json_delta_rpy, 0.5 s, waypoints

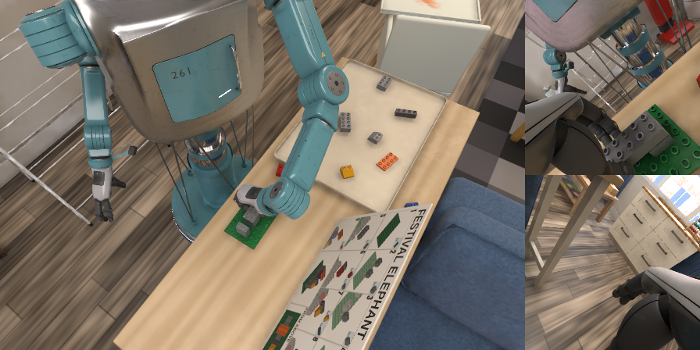R 89 -346 695, 0 0 -100, 77 -64 0, 96, tips 15 -12 123, 21 106 124, 4 106 125. L 389 -12 823, 0 0 -100, 88 47 0, 25, tips 15 -25 124, 23 -65 125, 6 -65 124. Base. Camera 754 -171 1658, -46 24 -86, 50 87 -3

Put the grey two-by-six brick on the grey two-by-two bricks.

{"right": {"position": {"x": 0.7, "y": 0.0, "z": 0.4}, "rotation": {"roll": 0.0, "pitch": 0.1, "yaw": 0.0}, "thumb": {"thumb_x": 0.0, "thumb_y": 0.1, "thumb_z": 0.0}, "index": {"index_x": 0.0, "index_y": -0.1, "index_z": 0.0}, "middle": {"middle_x": 0.0, "middle_y": -0.1, "middle_z": 0.0}}, "left": {"position": {"x": 1.4, "y": 0.1, "z": -2.6}, "grip": 0.11, "thumb": {"thumb_x": 3.8, "thumb_y": -30.1, "thumb_z": -10.0}, "index": {"index_x": -1.9, "index_y": 14.2, "index_z": -4.4}, "middle": {"middle_x": -0.9, "middle_y": 13.6, "middle_z": -4.4}}, "base": {"forward": 0.0, "left": -0.1, "turn_left": 0.0}}
